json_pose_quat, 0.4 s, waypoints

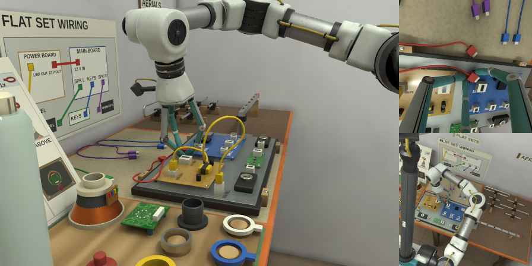R 590 7 779, -1 -31 -95, -31 -90 29, 18, tips 0 -7 199, 28 16 200, -6 3 200. Base. Camera 315 671 1042, 32 -90 -29, -94 -34 1
{"arm": {"position": [0.590, 0.007, 0.779], "rotation": [0.153, 0.976, -0.156, 0.019], "gripper": 0.018, "thumb": [0.000, -0.007, 0.199], "index": [0.028, 0.016, 0.200], "middle": [-0.006, 0.003, 0.200]}, "base": [0.000, 0.000, 0.000]}

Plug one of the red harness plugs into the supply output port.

{"arm": {"gripper": 0.000, "thumb": [0.000, -0.005, 0.200], "index": [0.007, 0.005, 0.198], "middle": [-0.004, 0.003, 0.199]}}
